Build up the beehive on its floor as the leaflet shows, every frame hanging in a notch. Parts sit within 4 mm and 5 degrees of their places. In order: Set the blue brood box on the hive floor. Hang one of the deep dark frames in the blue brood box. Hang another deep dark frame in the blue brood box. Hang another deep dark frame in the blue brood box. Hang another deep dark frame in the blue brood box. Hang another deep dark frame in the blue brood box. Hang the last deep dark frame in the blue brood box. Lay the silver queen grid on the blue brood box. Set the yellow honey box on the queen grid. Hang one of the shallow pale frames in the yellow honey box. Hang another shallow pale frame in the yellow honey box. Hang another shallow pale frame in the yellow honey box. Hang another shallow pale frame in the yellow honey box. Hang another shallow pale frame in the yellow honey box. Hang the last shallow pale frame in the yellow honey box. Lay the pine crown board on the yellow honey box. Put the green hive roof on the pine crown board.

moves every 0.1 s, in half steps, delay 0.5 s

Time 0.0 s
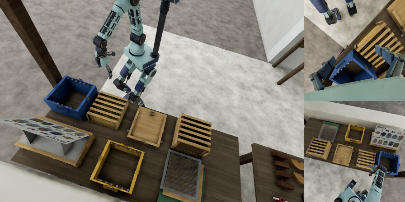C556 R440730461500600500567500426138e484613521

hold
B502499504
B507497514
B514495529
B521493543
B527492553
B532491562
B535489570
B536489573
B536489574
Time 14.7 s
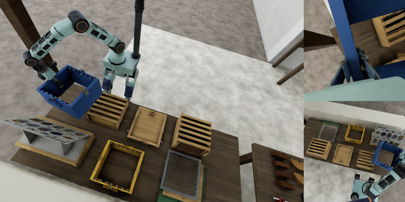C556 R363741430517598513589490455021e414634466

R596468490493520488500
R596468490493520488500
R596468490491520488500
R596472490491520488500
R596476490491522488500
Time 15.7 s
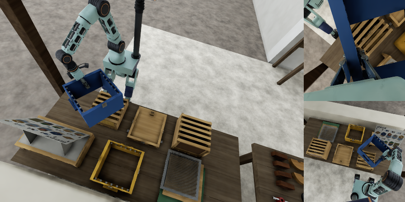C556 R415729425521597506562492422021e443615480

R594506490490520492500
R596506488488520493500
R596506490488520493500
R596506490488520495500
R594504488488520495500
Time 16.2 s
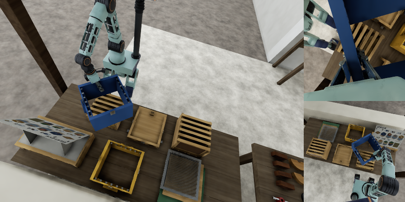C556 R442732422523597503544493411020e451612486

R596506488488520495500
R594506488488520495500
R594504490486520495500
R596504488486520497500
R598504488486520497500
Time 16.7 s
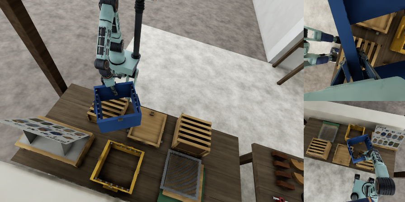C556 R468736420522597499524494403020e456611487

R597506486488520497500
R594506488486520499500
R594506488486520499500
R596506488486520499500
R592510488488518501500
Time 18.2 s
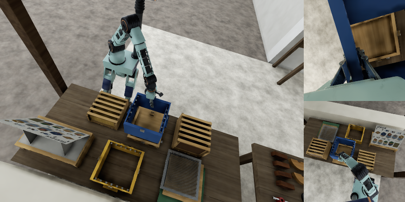C556 R542760412521597491471497404020e488626466

hold
hold
R496494500484500509500
R496494500482500511500
R498496500484500509500
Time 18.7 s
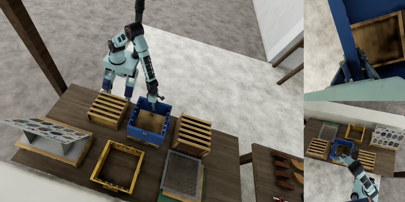C556 R546769412522597490471497404020e494632460

R498502498488498509500
R496510496488500511500
R498512498486500511500
R500510498
R498508498
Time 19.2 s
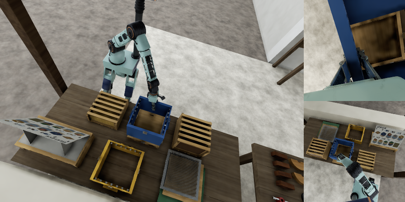C556 R546769412518598488471493405020e496632462

R496506498
R496504498488500505500
R496506500
R496508500486500507500
R496506500
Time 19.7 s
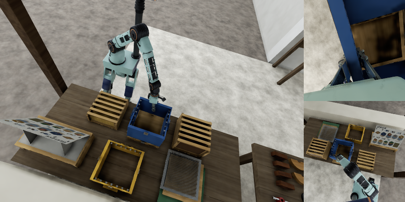C556 R546774411514598488472492404020e501635462

R498506502
R496506500488500507500
hold
hold
R498494500
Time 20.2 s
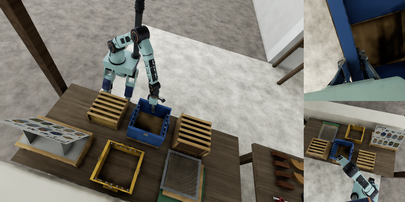C556 R546777411514598487472491404020e503637460

R498484500490500506500
R498474500488500505500
R498464500
R498460500484502501500
R498464500
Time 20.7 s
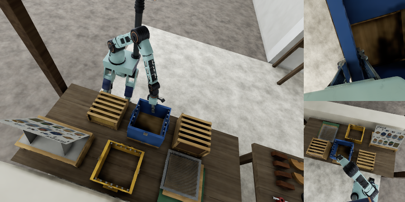C556 R546778411515598486472491404020e503638460

R500468500488500501500
R498472500
R496480498
hold
hold
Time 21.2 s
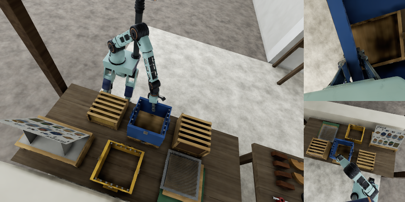C556 R546772412516598485471490405020e501635463

hold
hold
hold
R496492500486500505500
hold
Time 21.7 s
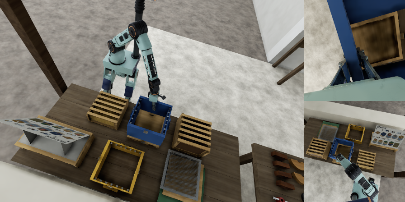C556 R546769411517598486471491405020e499632464

R496492498
hold
hold
hold
R496496500490500504500
R496498500
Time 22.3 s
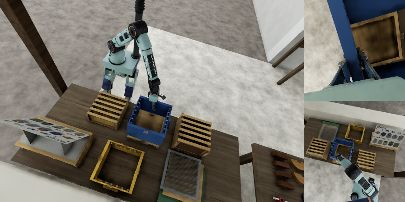C556 R546769412517598485471491405020e499632464

R496500500492500504500
R496500498492500504500
R496500498492500504500
R496500498490500504500e493510484
R496500502490500504500e495510486
R498500500e514510501
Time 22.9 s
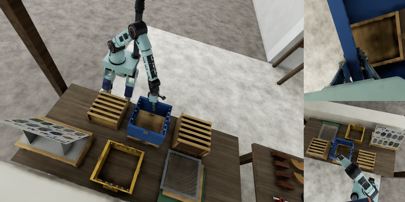C556 R546769411517598487471492404020e499633463

R500502502490500500500e524508511
R494504498e535510517
R494506500e535510517
R496506500e535508519
R498506500e535510517
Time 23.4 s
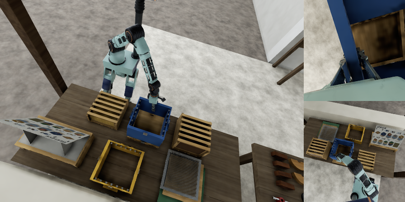C556 R546772411516598491471496404020e495635456

R498506500e535510517
R496506500486500505500e539508520
R496506500e539506522
R496500500e533504519
Re531504519
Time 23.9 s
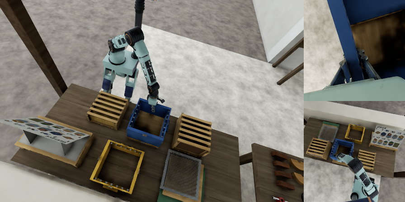C556 R546776411517598493471498404020e495637454

Re529504519
Re531504519
hold
hold
R500492500
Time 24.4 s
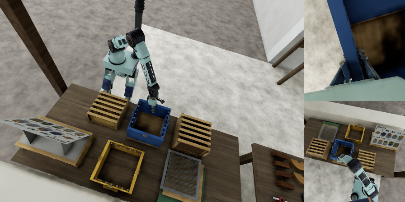C556 R546778411517598492471497404020e496639453

hold
hold
hold
R498490502
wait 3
R498492498488500505526
R500500498500500500500
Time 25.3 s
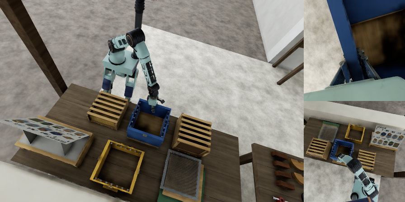C556 R546778411517598492471497404019e496639453

hold
hold
hold
R496492502
R494484498
R496460498
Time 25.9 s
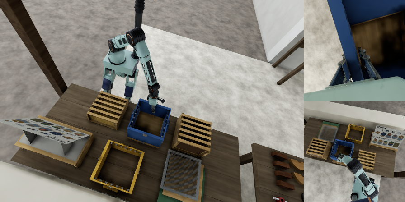C556 R547777411517598492471497404034e496639453

R498432500
R500408500
R502402500
R502402500
R502406500
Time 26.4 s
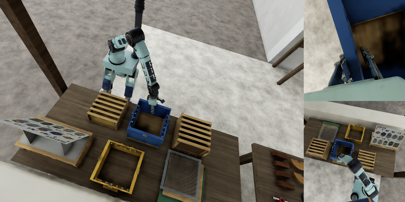C556 R546776411517598492471497404046e496638454

R500426500
R500448500
R500472500
R502488498
hold
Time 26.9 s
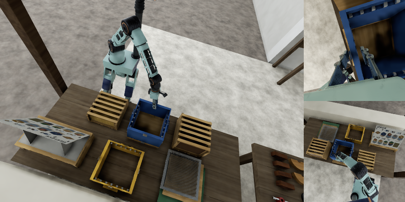C556 R546753411517598491471497404046e488626465

R500502500
hold
hold
hold
R502500500
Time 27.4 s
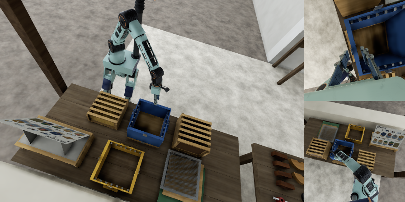C556 R546740411517598492471497404046e485622470

hold
hold
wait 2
B500503500
B499506500
R502500500 B498509500
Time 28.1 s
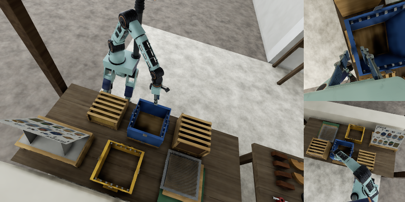C556 R546741411517598492471497404046e485622470

B498511500
B498514500
B498517499
B497519499
B496521500
B496523500
B496526499
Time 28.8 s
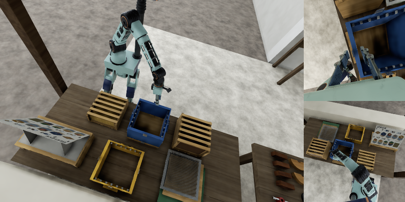C556 R550740411517598492471497404046e488622469

B496528499
B495530499
B495531500
B495533500
B494535499
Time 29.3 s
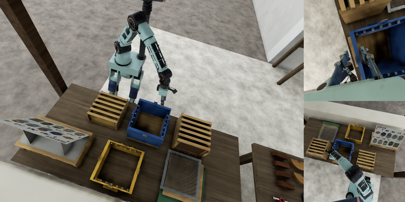C556 R560740409517598492471497404046e499622468

B494537499
B494537499
R500500500 B494538499
B494539499
B494540500
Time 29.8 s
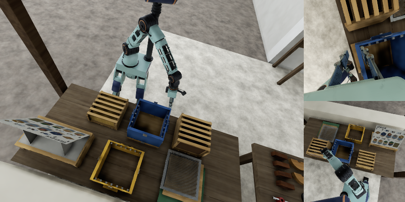C556 R576740407517598492471497404046e516622466

B494539500
B493540499
B493540499
B494540499
B494539499
